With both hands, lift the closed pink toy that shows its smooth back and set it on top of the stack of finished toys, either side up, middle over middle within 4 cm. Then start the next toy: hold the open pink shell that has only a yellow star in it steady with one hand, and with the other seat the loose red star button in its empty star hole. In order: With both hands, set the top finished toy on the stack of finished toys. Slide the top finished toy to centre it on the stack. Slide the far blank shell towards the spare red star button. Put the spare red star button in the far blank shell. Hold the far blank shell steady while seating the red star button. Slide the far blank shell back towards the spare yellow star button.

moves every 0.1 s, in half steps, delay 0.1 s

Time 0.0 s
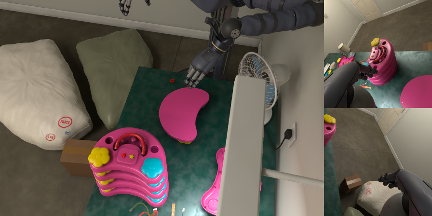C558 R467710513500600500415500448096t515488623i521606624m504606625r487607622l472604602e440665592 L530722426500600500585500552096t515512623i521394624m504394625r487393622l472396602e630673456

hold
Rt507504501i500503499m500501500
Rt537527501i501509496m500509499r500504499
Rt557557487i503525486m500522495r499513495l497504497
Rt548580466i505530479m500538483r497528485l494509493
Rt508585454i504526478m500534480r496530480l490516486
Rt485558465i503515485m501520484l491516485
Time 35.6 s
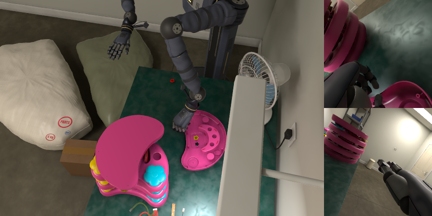C558 R442791514494584446467448422030t555604575i527643597m504654602r482645598l460622585e441740635 L516817420516598486585494552004t517467606i518439608m506456575r490460566l479461559e505704472

L473486438461492533500e496546495
Re498492499 L490482436453494535500e491570499
Re500494497 L506476437448498534500e495580496
L523466445446504530500e500594500
L540460452446508527500e507604500
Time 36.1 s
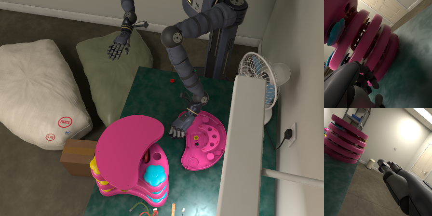C558 R441790514494584446467448422030t555604575i527643597m504654602r482645598l460622585e440740635 L511811403490586451578538550004t517467606i518439608m506456575r490459566l479461560e505716470

L548450468448520524500e515612503
L551446485453530518500e524616505
L543448506463542507500e530612510
L534456522476552500500e537604510
L520472534491550491500e534576505
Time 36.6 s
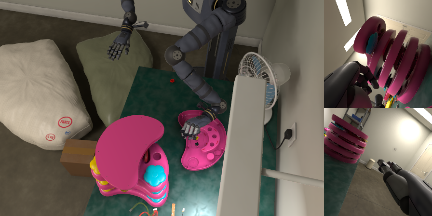C558 R442791514494584446467448422030t555604575i527643597m504654602r482645598l460622585e440740635 L521797395462554425575566510004t517467606i518439608m506456575r490459566l479461560e509744471

L511486535502544484500e536590529
L505494538509542477500e556630563
L495506551517542470500e582646577
L490516562523538465500e598628569
L487522565525534459500e603600555
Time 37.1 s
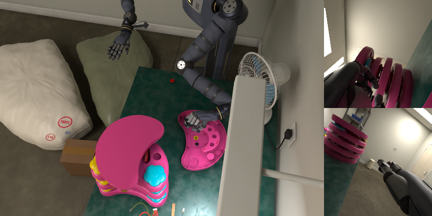C558 R441791514494584446467448422030t555604575i527643597m504654602r482645598l460622585e440740635 L524793406445565448582552478004t517467606i518439608m506456575r490459566l479461560e523774482

L485530568526528454500e602576544
L486536574526520450500e592558540
L485538583523514448500e589548540
L482540593519510447500e590540543
L478542605515506449500e592532544
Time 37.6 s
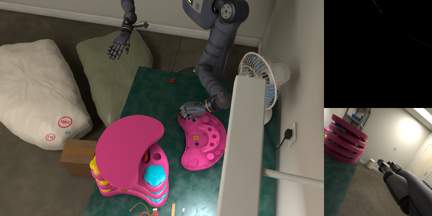C558 R442791514494584446467448422030t555604575i527643597m504654602r482645598l460622585e440740635 L521802427472593477592519466004t517467606i518439608m506456575r490459566l479461560e549794495

L475540613509502457500e592524544
L471534618506500467500e589516540
L469526618505498479500e587510531
L469520618505498489500e582504523
L470514619e579498513
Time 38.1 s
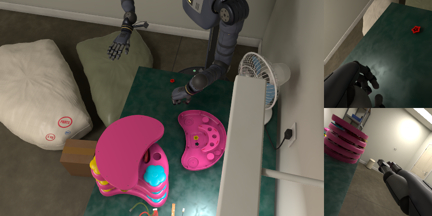C558 R442790514494584446467448422030t555604575i527643597m504654602r482645598l460622585e440740635 L515812457508599486593487465004t517467606i518439608m506456575r490459566l479461560e574800506

L470506619506498505500e575492502
L471500615511498508500e569488491
L475496606513500512500e557486482
R500500500 L480494589515500513500e540492497
L483498567513500512500e527494500
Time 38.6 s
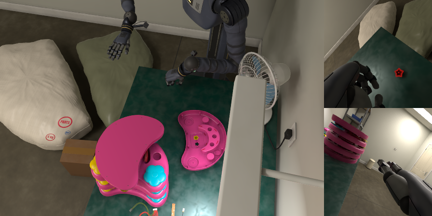C558 R442790514494584446467448422030t555604575i527643597m504654602r482645598l460622585e440740635 L508814489507600493593491465004t517467606i518439608m506456575r490459566l479461560e593798506

L487504545509500509500e521494495
L492506524505500506500
L497504508
hold
hold
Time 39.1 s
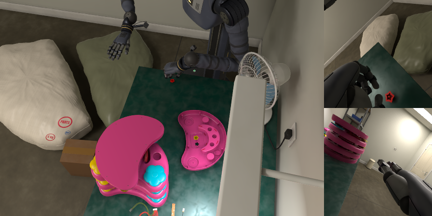C558 R442790514494584446467448422030t555604575i527643597m504654602r482645598l460622585e440740635 L505815501500600500594500465004t517467606i518439608m506456575r490459566l479461560e598797506

hold
Rm500502498
Rt507496502i499497504m500500499
Rt522473517i497488513m500493507r501496504l500500501
Rt517444535i495474522m500479516r502485513l503496505
Rt487419545i496472520m500466518r503480516l506490511
Rt442412532m500466513r504475516l510485514
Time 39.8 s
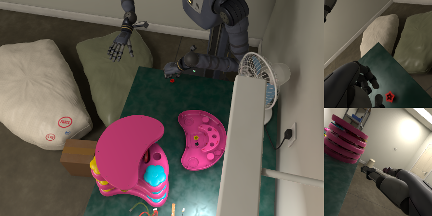C558 R442790514494584446467448422052t576564601i523624615m504637617r484635607l462620589e440740635 L505815501500600500594500465004t517467606i518439608m506456575r490459566l479461560e598797506

Rt449442514i499487506r503480510l508489510
Rt465469499i499493503m500489501r502485506l504495504
Rt487489497r501491503l502496503
Rt493495498
L500510503
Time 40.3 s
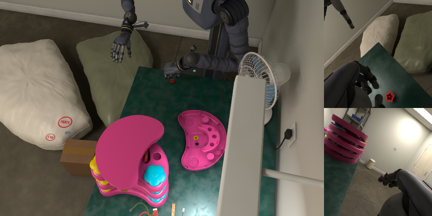C558 R442790514494584446467448422096t517489623i521606624m504607625r488608621l471605602e440740635 L505815501500600500594500465004t517467606i518439608m506456575r490459566l479461560e598797506

L500522503
L502532504
L502536504
L503532502
L502526501
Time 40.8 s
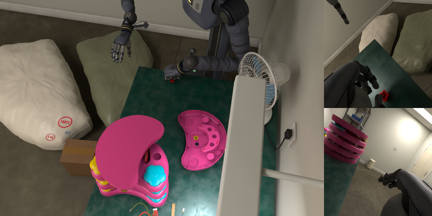C558 R442790514494584446467448422096t515488623i521606624m504606625r488607622l472605602e440740635 L505822502500600501594500465004t517467606i518439608m506456575r490459566l479461560e600796508

L500518500
L500510500
hold
L500500500
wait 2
L498502499
L498504499
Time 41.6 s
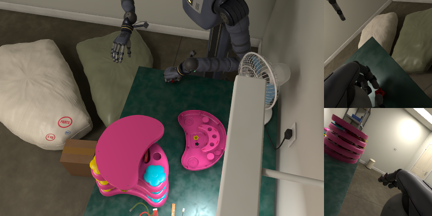C558 R442790514494584446467448422096t515488623i521606624m504606625r488607622l472605602e440740635 L505826502500600500594500465004t517467606i518439608m506456575r490459566l479461560e601796509

hold
hold
hold
L498502499
L498504499
L498502499
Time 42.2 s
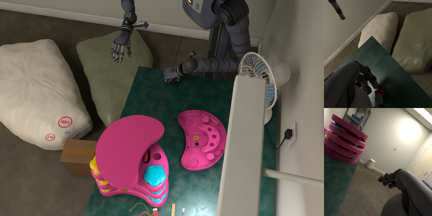C558 R442790514494584446467448422096t515488623i521606624m504606625r488607622l472605602e440740635 L505826501500600500594500465004t517467606i518439608m506456575r490459566l479461560e601796508

hold
hold
L498502499
L498504499t501500501
Lt501501501
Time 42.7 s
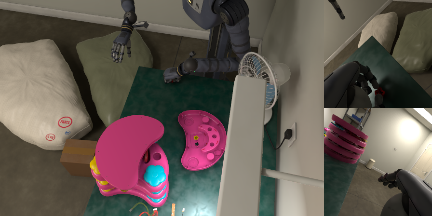C558 R442790514494584446467448422096t515488623i521606624m504606625r488607622l472605602e440740635 L505827501500600500594500465003t517466606i518439608m506456575r490459566l479461560e601796508

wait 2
Lt500497501i500505500
Lt500496501
Li500501499
Lt500501500i500502498m500500499
Lt500499498i501505497m500500498r500500499l500500499
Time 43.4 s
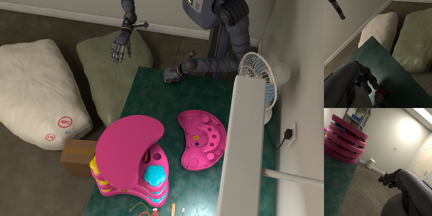C558 R442790514494584446467448422096t515488623i521606624m504606625r488607622l472605602e440740635 L504826501500600500594501465000t517464606i518441609m506456575r490459566l479461560e601796508

L500502500t500497498i501507497m500500497r500500497l501500497
Li501507497m500500497
Lt501495498m500500497r500500497l501499497
L500502500t501494498i501507497m500500497r500500497
Lm500500497r500500497l500500498
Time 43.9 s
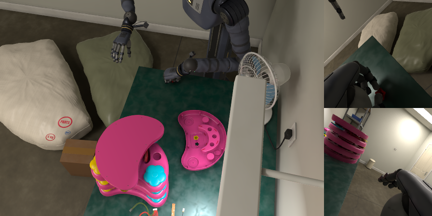C558 R442790514494584446467448422096t515488623i521606624m504606625r488607622l472605602e440740635 L504827501500600500594500465001t517465606i518442608m506456570r490460562l479460556e601796508

L500504500t501495498i501506497m500500497r500500497l500500498
Li501507496m500500497l500500498
Lm500500497r500499497l500499498
Lt501494498m500500497l500499498
Li501506497m500500497
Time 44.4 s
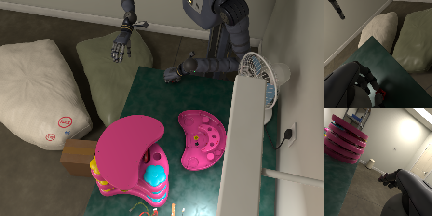C558 R442790514494584446467448422096t515488623i521606624m504606625r488607622l472605602e440740635 L504827501500600500594501465001t518465606i518443608m507456565r490459558l479460553e601796508

Lm500499498r499499498l500499499
hold
hold
L501502498
hold
hold
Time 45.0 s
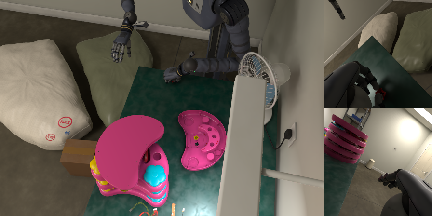C558 R442790514494584446467448422096t515488623i521606624m504606625r488607622l472605602e440740635 L504827501500600501594501465001t518465606i518443608m507455563r490458556l478458551e601796508

hold
Lt501496498i501505497r500499500
Lt500499499i500502499
Lt500501500i500499500r500501500
L500502500t500502500i500498500r500501500
hold
Lt500502501i500498500
hold
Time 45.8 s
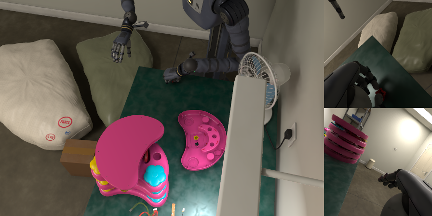C558 R442790514494584446467448422096t515488623i521606624m504606625r488607622l472605602e440740635 L504827501500600500594500465003t518466605i518441608m507455563r490459556l478458551e601796508

Lt500502501
hold
hold
L500488500
L500474500t500501501
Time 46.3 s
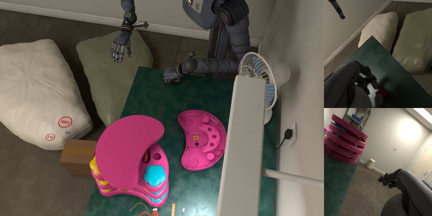C558 R442790514494584446467448422096t515488623i521606624m504606625r488607622l472605602e440740635 L504827501500600501594500465005t518468605i518440608m507455563r490459556l478458551e601796508

L500460500t500499501i500499500m500501504r500501502l500501502
L500454500m500502507r500501506l500501503
L500462500m500502507l501503504
L500476500m500500506l501501505
L500488500m500500504r500500502
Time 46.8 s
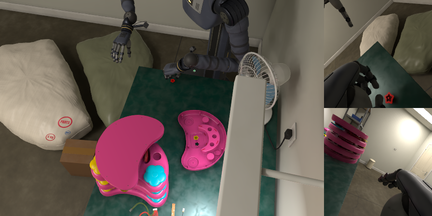C558 R442790514494584446467448422096t515488623i521606624m504606625r488607622l472605602e440740635 L504817501500600500594500465004t518467607i518439608m507457570r490460562l478461555e598797506

Lr500500502l500499503
Lm500500502r500500502l500500502
Lr500500502
Lr500500502
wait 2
L503512500500492500500
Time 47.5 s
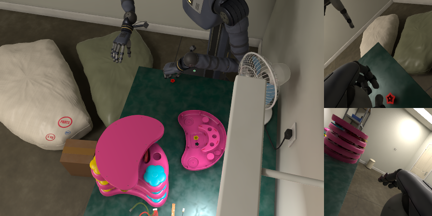C558 R442790514494584446467448422096t515488623i521606624m504606625r488607622l472605602e440740635 L504816501500600500594500465004t518467607i518439608m507457574r490460566l478461559e598797505

L504526501498486499500
L504536501498482499500
L504538501500482500500e521494525
L502532501500486500500e520492507
L500526500e515494496
